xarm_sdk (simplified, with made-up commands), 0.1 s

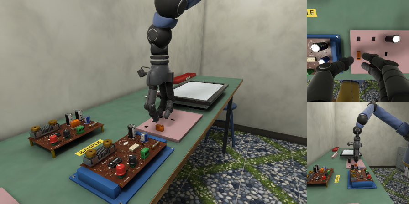R 669 30 74, 1 -1 -100, 14 -99 1, 21, tips 0 -23 177, 15 21 178, -15 21 178. Camera 279 472 311, 65 -69 -31, -73 -69 -1
arm.set_servo_cartesian([668.8, 29.9, 73.9, 179.3, -0.3, 8.1])
arm.set_gripper_position(116)
arm.move_thumb(0.0, -22.5, 176.6)
arm.move_index(15.2, 20.7, 178.1)
arm.move_middle(-15.2, 20.9, 178.0)

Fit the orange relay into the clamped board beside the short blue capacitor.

arm.set_servo_cartesian([669.8, 26.9, 70.6, 179.5, -0.4, 11.5])
arm.set_gripper_position(119)
arm.move_thumb(0.0, -22.0, 176.6)
arm.move_index(15.2, 21.0, 178.2)
arm.move_middle(-15.2, 21.3, 178.1)
